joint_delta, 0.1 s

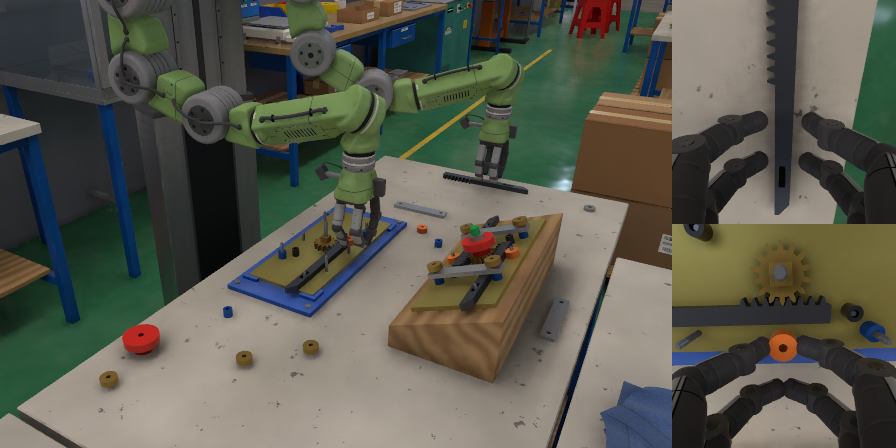R joints -26 -3 60 48 132 132 48, 491 7 54, 0 0 -100, -34 94 0, 16, tips 18 -16 146, 18 16 146, -18 6 142, -18 -6 142. L joints 44 7 38 61 51 -135 -63, 416 526 32, 0 0 -100, -35 94 0, 25, tips 18 21 147, 18 -21 147, -18 -21 146, -18 21 147. Torso joints 708. Base. Camera 1236 -671 598, -68 57 -45, 64 77 0

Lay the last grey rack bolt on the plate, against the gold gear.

R500501493502505493505485t500511496i500483493m500494497r500507497 L499499491505489516493500t500499500i500500500m500500500r500500500 B500500500
